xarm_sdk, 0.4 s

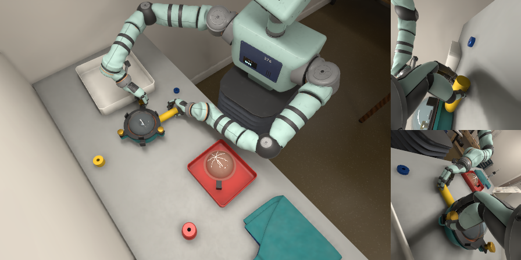R 496 -324 89, 0 0 -100, -16 99 0, 22, tips 13 22 105, 18 57 106, 4 56 106. L 411 -214 23, 36 -39 -84, 19 92 -35, 25, tips 12 -20 104, 17 -58 105, 2 -58 105. Base. Camera 816 268 979, -37 -31 -88, -66 75 1
right.set_servo_cartesian([495.6, -324.1, 89.1, 180.0, -0.1, -170.9])
right.set_gripper_position(228)
right.move_thumb(13.0, 22.3, 104.8)
right.move_index(17.5, 56.6, 105.5)
right.move_middle(3.8, 56.4, 106.3)
left.set_servo_cartesian([411.2, -214.1, 22.6, -157.6, 24.0, 177.9])
left.set_gripper_position(267)
left.move_thumb(11.5, -20.4, 104.0)
left.move_index(17.1, -58.2, 105.0)
left.move_middle(1.8, -58.3, 105.3)
base.move(0.0, 0.0, 0.0)

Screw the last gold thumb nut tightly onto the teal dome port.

right.set_servo_cartesian([495.7, -324.2, 88.1, 179.9, -0.2, -181.9])
right.set_gripper_position(42)
right.move_thumb(14.0, 38.7, 99.8)
right.move_index(17.6, 46.3, 102.7)
right.move_middle(3.7, 49.6, 103.7)
left.set_servo_cartesian([411.7, -213.9, 22.1, -157.7, 23.9, 178.2])
left.set_gripper_position(110)
left.move_thumb(21.2, -71.5, 68.0)
left.move_index(16.4, -19.6, 82.0)
left.move_middle(4.5, -33.5, 92.4)
base.move(-0.1, 0.0, 0.0)
